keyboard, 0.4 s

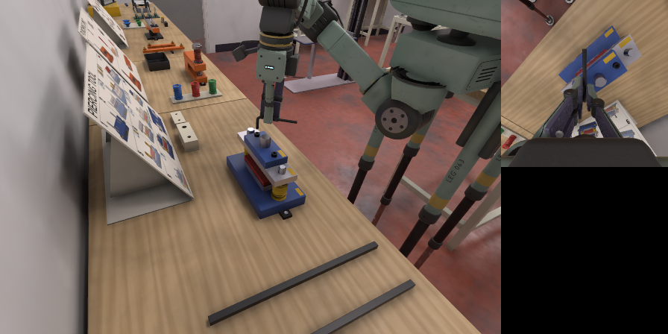R 50 295 543, -1 100 0, -28 -1 -96, 5. Base. Camera 477, 2 64 77, 100 -3 0

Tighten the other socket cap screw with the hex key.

> d2 r16 s9 q27 x4
